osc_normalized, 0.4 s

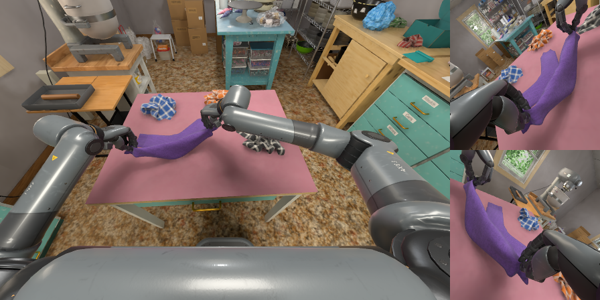R 585 63 225, 7 7 -100, 65 75 9, 0, tips 16 45 121, 24 56 124, 6 56 124, -13 51 121. L 469 365 227, -2 -1 -100, -99 16 2, 0, tips 16 -44 121, 24 -58 124, 6 -57 123, -13 -54 121. Base. Head 0 54. Camera 123 0 696, 58 0 -81, 0 -100 0

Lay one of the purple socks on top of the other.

[0.282, 0.035, 0.042, 0.033, -0.027, 0.041, 1.00, 0.000, 0.000, 0.000, 0.000, 0.000, 0.000, 0.000, 0.000, 0.000, 0.000, 0.000, 0.000, 0.206, 0.011, 0.046, 0.001, -0.009, 0.045, 1.00, 0.000, 0.000, 0.000, 0.000, 0.000, 0.000, 0.000, 0.000, 0.000, 0.000, 0.000, 0.000, 0.000, 0.000, 0.000, 0.000, 0.000]
